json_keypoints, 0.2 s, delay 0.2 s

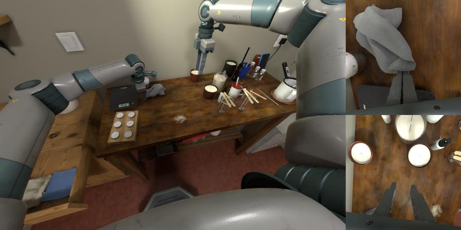R 695 -319 325, 0 0 -100, -100 0 0, 36. L 734 27 163, 25 2 -97, -96 -8 -25, 2. Base. Head -14 50. Camera 131 -20 674, 61 -16 -77, -25 -97 0
{"right": {"points": [695.2, -318.4, 444.8, 723.2, -318.5, 324.8, 667.5, -318.7, 324.7]}, "left": {"points": [704.2, 24.0, 279.1, 724.0, 25.9, 160.3, 744.8, 27.7, 165.8]}, "base": [0.0, 0.0, 0.000], "head": [-0.251, 0.878]}

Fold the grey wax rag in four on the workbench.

{"right": {"points": [695.3, -318.4, 445.0, 723.2, -318.5, 325.1, 667.6, -318.6, 325.0]}, "left": {"points": [666.9, 11.7, 276.3, 683.1, 17.0, 156.8, 707.3, 24.0, 163.2]}, "base": [0.0, -0.1, 0.000], "head": [-0.251, 0.877]}
